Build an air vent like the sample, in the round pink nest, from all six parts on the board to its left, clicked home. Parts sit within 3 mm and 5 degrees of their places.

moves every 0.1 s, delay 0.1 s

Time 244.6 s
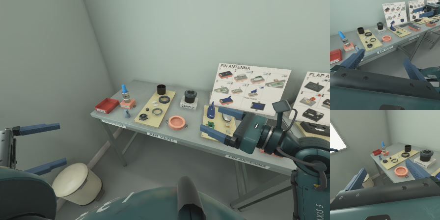C540 R538562317432520570572498570110e587609232 L428566296570537561557523421110e405594207

hold
B504499500
B514496500
B527492500
B540489500
B550486500
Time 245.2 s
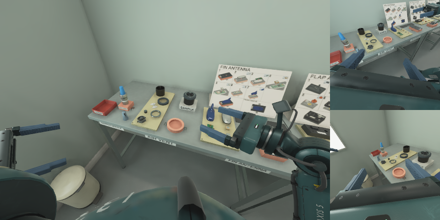C540 R540565318432520570572498570110e590612234 L430568297570537562557523421110e407596208

B556484500
B560483499
B558483499
B554484500
B547486500
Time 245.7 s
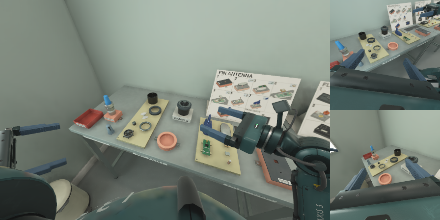C540 R542564322430520569570498571110e592611239 L432567299569537563559523422110e410595209

B536490500
B524494500
B510497500
hold
hold
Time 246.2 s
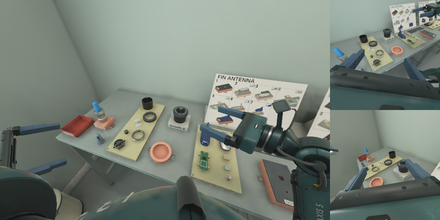C540 R540563316432520570572498570110e589610231 L429567295570537561557523421110e406594206

hold
hold
hold
hold
hold
L500500501
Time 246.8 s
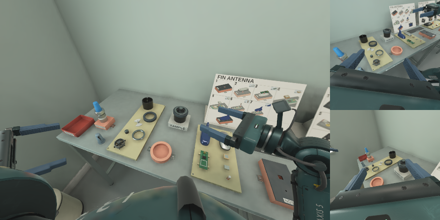C540 R538564318432520570572498570110e587611233 L428568296570537561557523421110e405596207

L500501503500500498500
L499501506499499497500e501504506
L499502509499499495500e501507509
L499503512498499493500e501508512
L499504516497499491500e501510516
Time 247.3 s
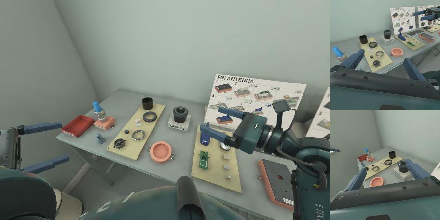C540 R538564318432520570572498570110e587612233 L428569301572532561560516421110e405598211

L500505520497500490500e502511519
L502507524496500489500e502512522
L505508527495500488500e503513525
L508509530494500488500e503513529
L511511533493501488500e504512532
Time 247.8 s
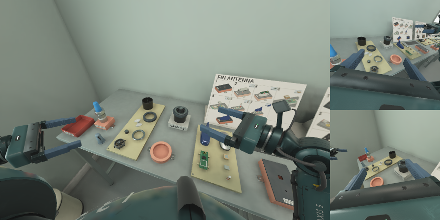C540 R538564318432520570572498570110e587612233 L430573313578522559561498421110e407605224

L515512537491502488500e504511536
L520512539490503488500e505510538
L526513541489504489500e505508541
L531513542488505492500e506505543
L537513542487506494500e506502545
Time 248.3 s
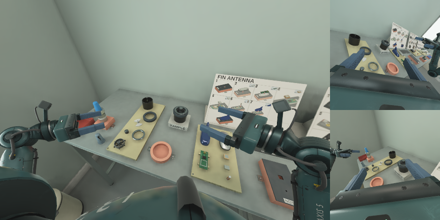C540 R538564318432520570572498570110e588611233 L442579334585515550552471420110e409609245

L541514541486506496500e506499545
L545514540486506498500e507497545
L548514538486506501500
L548515535486505504500
L547517531487504508500
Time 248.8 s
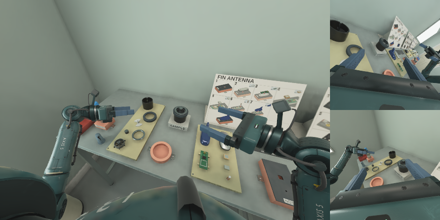C540 R538564318432520570572498570110e587611233 L469588357591527533542449425110e413607269

L545518529488503510500e505483542
L540519528488502512500e503479541
L533520527489500515500e504477539
L527520525492498516500e505476536
L520520525494497517500e504474533
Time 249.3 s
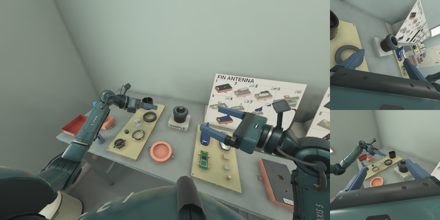C540 R538564318432520570572498570110e588611233 L486597370582551524553447434110e416596291

L511520525495495518500e503473530
L503518526496493519500e503472527
L496516527498492519500e503472525
L489512527500492518500e502473521
L484509526501492517500e501474518
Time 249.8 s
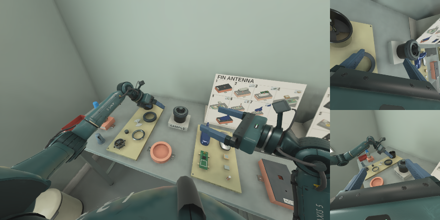C540 R538564318432520570572498570110e587611233 L486607385554579530577467445110e418581305

L480506526502491515500e501475516
L477503525502491514500e500476513
L476500523503491513500e500479511
L477498520504492512500e500482509
L479497518503493510500e501484507
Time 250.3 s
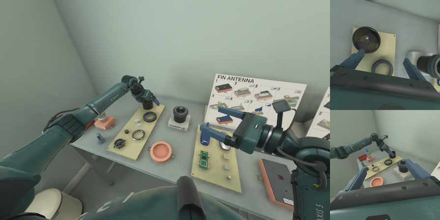C540 R538564318432520570572498570110e587611233 L474607397528587540590490457110e418569312

L481496515503494508500e500486506
L484496512503495506500e499489504
L488496508502497504500
L492497505501498503500
hold
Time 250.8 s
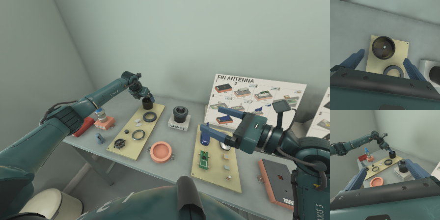C540 R538564318432520570572498570110e587611233 L468606402518587545593500464110e418564314

hold
hold
hold
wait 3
L501503503500500500494
L502508506
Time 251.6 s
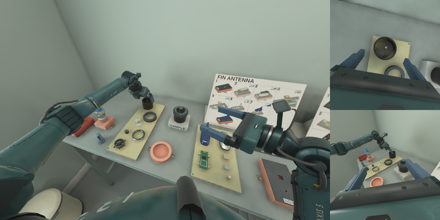C540 R538564318432520570572498570110e587611233 L468606403518587545593500463104e419564314

L504514510
L505520513
L505524514
L505523513
L503517510
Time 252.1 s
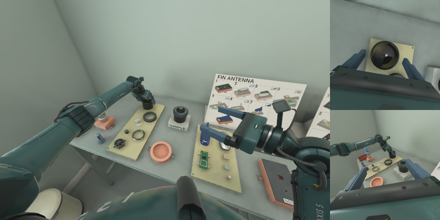C540 R538564318432520570572498570110e587611233 L471617410518588545593500463104e429566316

L502511506
L501505503
hold
L499500500
L499500500500499500460
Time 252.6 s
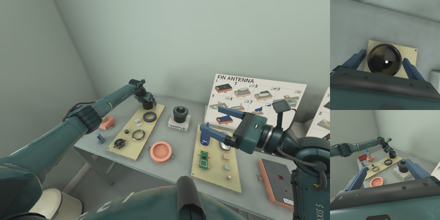C540 R538564318432520570572498570110e587611233 L471619411518587545593500463104e432566317

L500501500500499500460
L500500500500500500463
hold
hold
hold
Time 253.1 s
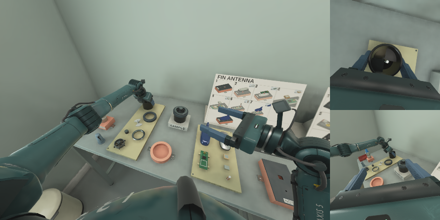C540 R538564318432520570572498570110e587611233 L471619411518587545593500464076e432566317

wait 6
L500493501
L500486500
L500475498
L501470493
L503476483
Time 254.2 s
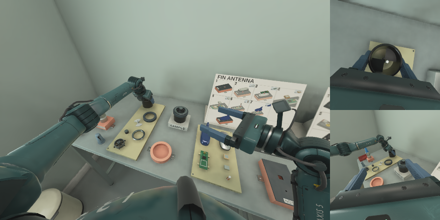C540 R538564318432520570572498570110e587611233 L471610410517587545593500464075e428563317

L504487471
L506496459
L507501450
L508504446499500500500
L508505446
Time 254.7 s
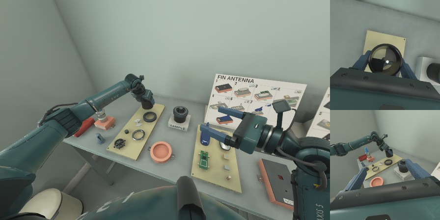C540 R539564318432520570572498570110e588611233 L474607391517587546593500464075e412567310

L508505446
L508505446
L508504446
L508504447499499500500
L508504447
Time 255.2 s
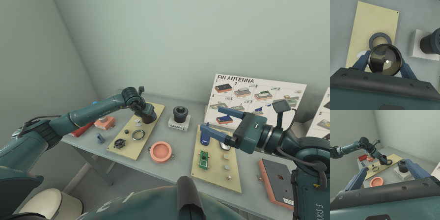C540 R538564318432520570572498570110e588611233 L478609359517587546594500465075e401571301

L508504446
L508505446
L508505448
L507504454500500501500
L506503462
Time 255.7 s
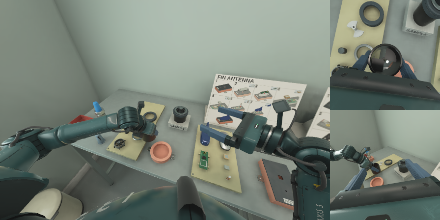C540 R538564318432520570572498570110e587611233 L481611334517587546594500465075e399576297

L505502474
L503501484
L501501492
L501500496
L501500498
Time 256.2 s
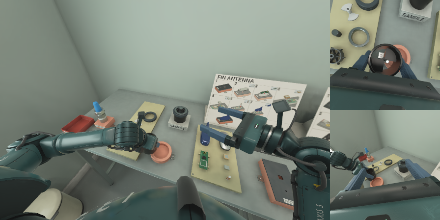C540 R538564318432520570572498570110e587611233 L483611324517587546594500465075e400578296

hold
hold
hold
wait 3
L506500500500501500500
L513501499500502500500
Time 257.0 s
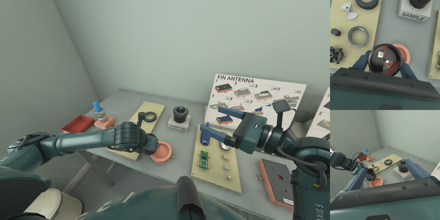C540 R538564318432520570572498570110e587611233 L484611323517587546594500465075e401579296

L521503499500504500500
L525504498500505500500
L523505499500505500500
L518506499500504500500e513503507
L511507499
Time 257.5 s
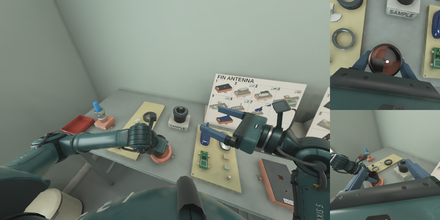C540 R538564318432520570572498570110e587611233 L495614323520588544591500458075e410582301

L505507500
L502508499
L500508500500501499500
L500509500
L499510500500500500500
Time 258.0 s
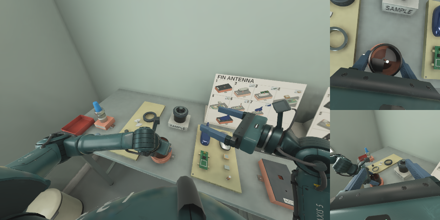C540 R538564318432520570572498570110e587611233 L496619323521587544590500457075e410583300

L500509500
L500508500
hold
hold
hold
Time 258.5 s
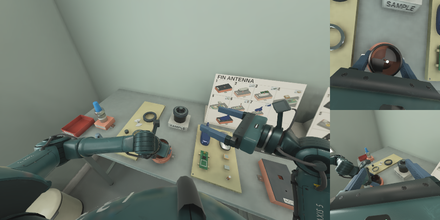C540 R538564318432520570572498570110e588611233 L497621323521587544590500457075e410584299

L500502500500500501515
hold
hold
L500499500
hold
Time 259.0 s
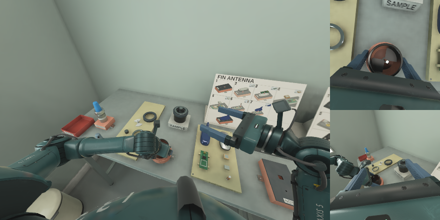C540 R538564318432520570572498570110e587611233 L496621323521587544590500457090e411585299

hold
hold
L500494500
L500485500
L500472500
L500464500499500500460
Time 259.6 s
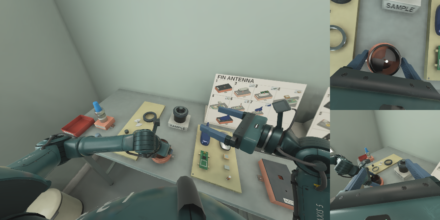C540 R538564318432520570572498570110e588611233 L496617323521587544590500457090e411583301

L497464504499500500460
L492471510499500500460
L482483520498499501460
L474496529497498501500
L469503536497497501500
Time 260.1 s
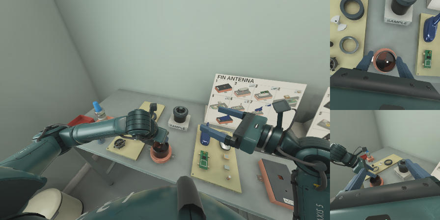C540 R538564318432520570572498570110e587611233 L491603329520589542591500458055e407575303

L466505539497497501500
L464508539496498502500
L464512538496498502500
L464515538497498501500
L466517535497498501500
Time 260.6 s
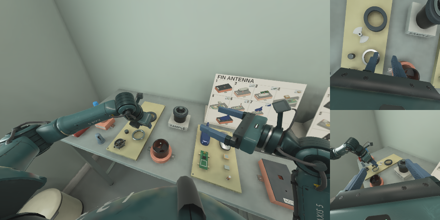C540 R538564318432520570572498570110e587611233 L473607349515592536592500462038e396570298

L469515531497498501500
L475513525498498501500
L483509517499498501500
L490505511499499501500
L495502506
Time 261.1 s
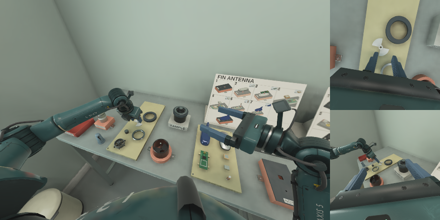C540 R538564318432520570572498570110e588611233 L460614363513594532594500465038e395570297

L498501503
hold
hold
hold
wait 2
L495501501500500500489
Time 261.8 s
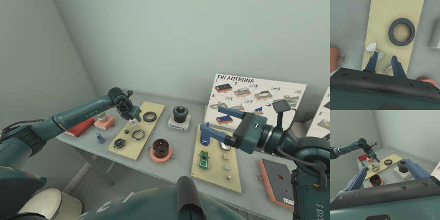C540 R538564318432520570572498570110e588611233 L459615364512594532593500464037e395570297

L490502502
L484505504
L481508505
L486514507
L494518507
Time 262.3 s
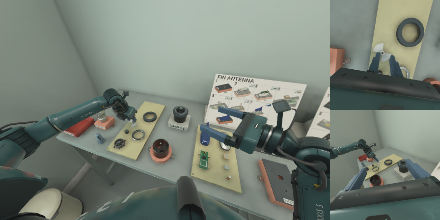C540 R538564318432520570572498570110e587611233 L452619367512594532594500465027e392569295

L499517506
L501513504
L501507502
hold
hold
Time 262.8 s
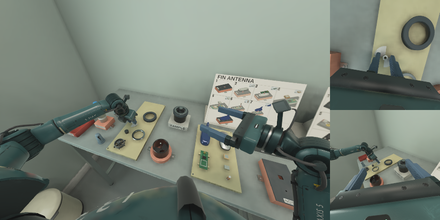C540 R538564318432520570572498570110e588611233 L452624368512594532593500464027e394571295

L500499500500500500473
hold
hold
hold
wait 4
L500494500
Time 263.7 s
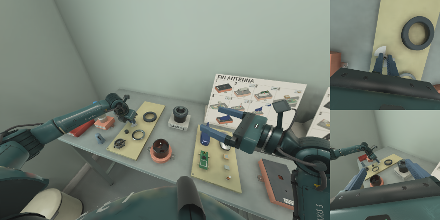C540 R538564318432520570572498570110e588611233 L452624368512594532593500465013e394571295

L501487500e498492502
L502477499
L504470495
L512472487500501500500
L520478479500502500500
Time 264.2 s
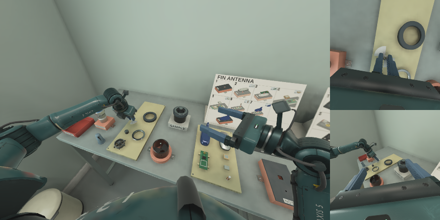C540 R538564318432520570572498570110e587611233 L453614367512594532593500464013e393567296

L528485471499503500500
L533489466499503500500
L536491463500503500500
L536491463500503500500
L535491463499504500500
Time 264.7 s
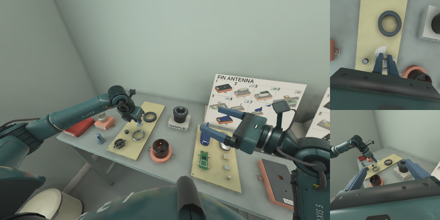C540 R538564318432520570572498570110e587611233 L469606350514594532592500460013e396569299

L534492461499504500500
L530494458500503500500
L525496457500503500500
L518498461499503500500
L513500467499503500500
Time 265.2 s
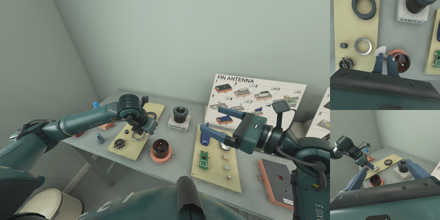C540 R538564318432520570572498570110e587611233 L485603326516594531589500454013e405573303

L508501478
L505501487
L502500493
L501500496
hold
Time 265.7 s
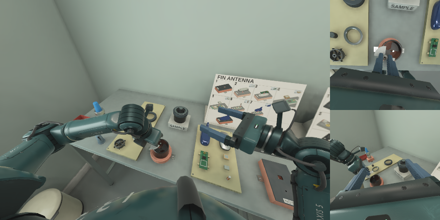C540 R538564318432520570572498570110e587611233 L488603319517594530588500453013e407574304

hold
hold
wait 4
L505500501
L510501503500501500500
L514501504
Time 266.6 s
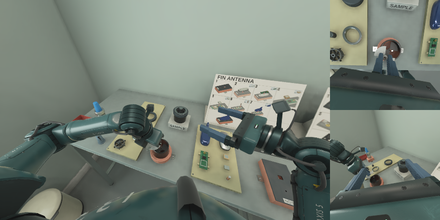C540 R539564318432520570572498570110e587611233 L490603319517594530588500452013e409575305

L515501505
L512502504
L509503503500501500500
L505504501
L503505501
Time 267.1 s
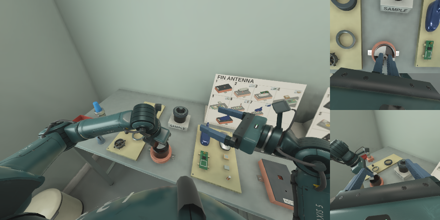C540 R538564318432520570572498570110e587611233 L495605321517594530587500451013e414576307

L501506500
L500506500
L500506500
L500505500
L500503500
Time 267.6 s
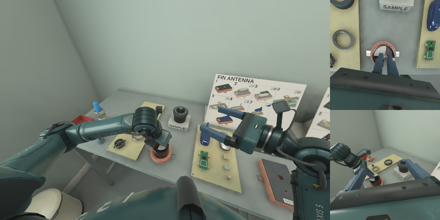C540 R538564318432520570572498570110e587611233 L496607321517594530587500451013e414577306

hold
hold
L500505500
L500511500
L499518500
L499522500
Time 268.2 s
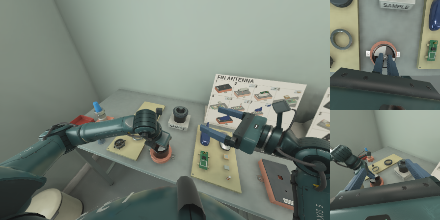C540 R538564318432520570572498570110e587611233 L496611321517594530587500451013e413579305

L500520500
L500514500
L500507500
hold
hold
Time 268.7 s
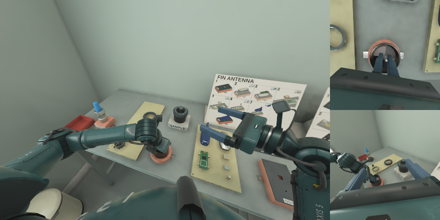C540 R538564318432520570572498570110e587611233 L496618321517594530587500451013e412581302

L500500500500500501510
L500500500500500501507
hold
hold
L500500500
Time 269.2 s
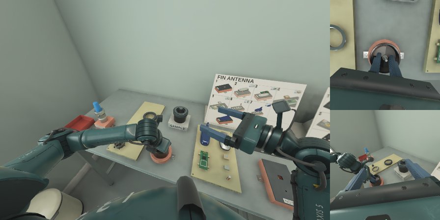C540 R538564318432520570572498570110e587611233 L496618321516594530587500451021e413581303

hold
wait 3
L500494500
L500487500
L500475500
L499467500500500500516
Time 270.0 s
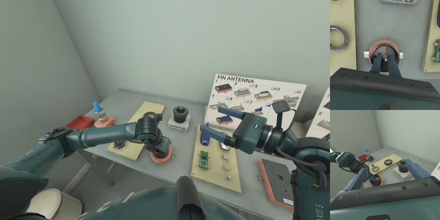C540 R538564318432520570572498570110e587611233 L496614321516594530587500451020e413579304

L494468501500499499500
L486477503500498500500
L473491506500497500500
L462501508500495500500
L454508509500494500500
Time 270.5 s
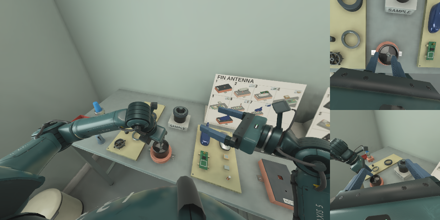C540 R539564318432520570572498570110e587611233 L487603323516594530589500454036e404574302

L451510509500494500500
L450512507499494500500e455480467
L449512506499494500500
L449512506500494501500
L451512505500494501500
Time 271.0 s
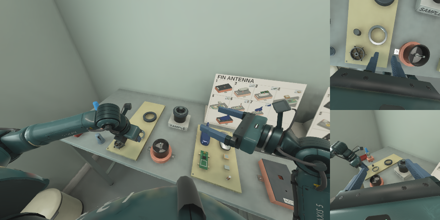C540 R539564318432520570572498570110e588611233 L461609327512594531594499465036e381563284

L458510505500495500500
L466508504500496500500
L478505502
L486503501500498500500
L493502501
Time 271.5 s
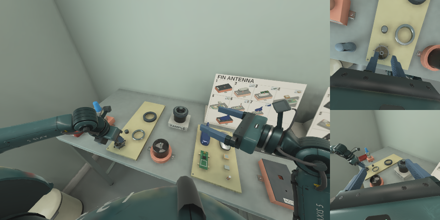C540 R539564318432520570572498570110e588611233 L443613329510594532596500471036e373554272

L497501501
hold
L499500500
hold
hold
hold
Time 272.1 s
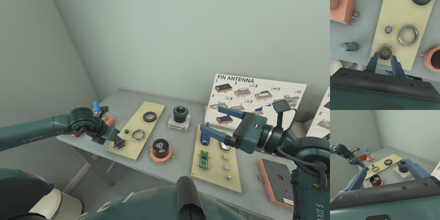C540 R538564318432520570572498570110e588611233 L441613329510594532596500472036e373553272

L501504501500500500485
L501509502
L502515504
L502519505
L502517504
L502511503
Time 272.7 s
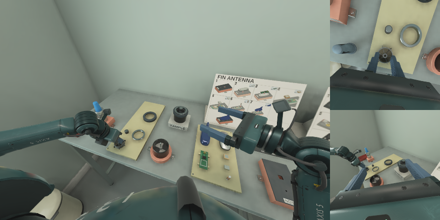C540 R538564318432520570572498570110e588611233 L442620331510594531596500472023e374557274

L501505502
hold
hold
L500500500500500501479
hold
